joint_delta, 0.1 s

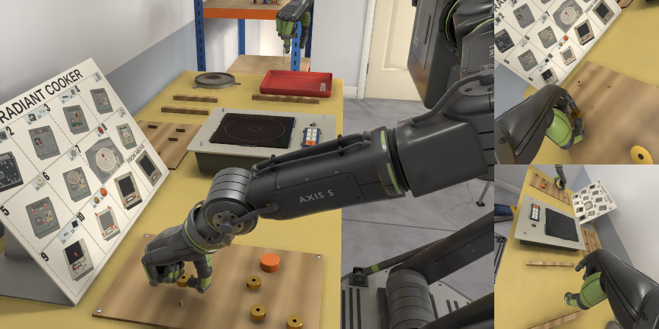R joints 82 89 -76 116 112 -64 -34, 380 -323 199, 0 0 -100, 54 84 0, 32, tips 15 14 125, 15 79 126, 6 44 75, -10 40 67, -22 39 60. L joints 70 80 -95 86 102 -29 -22, 469 473 15, 0 0 -100, -95 31 0, 7, tips 18 -30 106, 18 -62 108, 6 -43 68, -10 -40 60, -21 -39 55. Torso joints 352. Base. Camera 274 964 506, 17 -87 -47, -98 -19 0

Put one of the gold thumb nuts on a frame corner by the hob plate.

R500500500500500500500499t501500500m500500500r500500500l500500500 L523500499558390486636493t499497498i501507497m500500498r500499498l500500498 B500500500
